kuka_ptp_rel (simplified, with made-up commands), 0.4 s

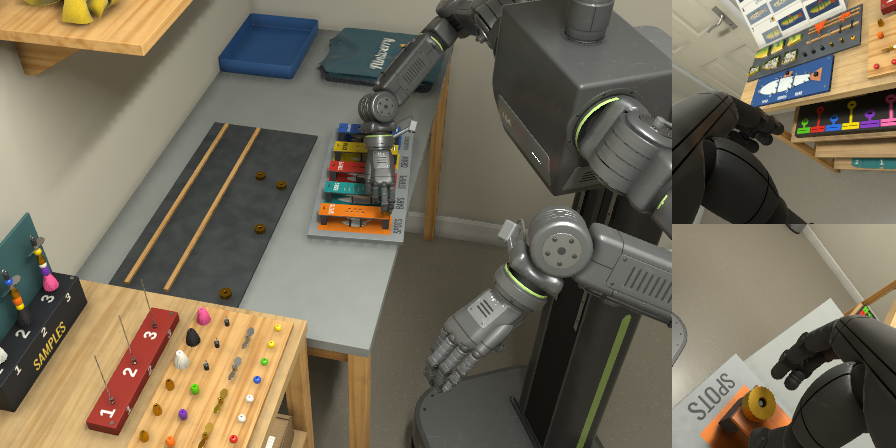R joints -31 68 -9 119 86 -45 -66, 271 -273 906, 0 -1 -100, 21 98 -1, 38, tips 12 14 104, 20 65 106, 5 65 105, -8 34 56, -18 33 51. L joints 116 104 -101 136 -109 77 -137, 381 389 1206, 0 0 -100, -99 -17 0, 81, tips 13 10 103, 18 -89 104, 3 -90 105, -11 -90 102, -24 -88 86. Torso joints 874. Base. Camera 668 915 1963, -17 -72 -67, -97 25 -2

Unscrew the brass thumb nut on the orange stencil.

R: PTP_REL {A1 0.91, A2 -0.50, A3 -1.03, A4 -0.16, A5 -0.76, A6 -0.07, A7 0.42}
R: GRIP(37.5)
L: PTP_REL {A1 -0.02, A2 -0.02, A3 -0.03, A4 -0.07, A5 0.00, A6 -0.05, A7 -0.04}
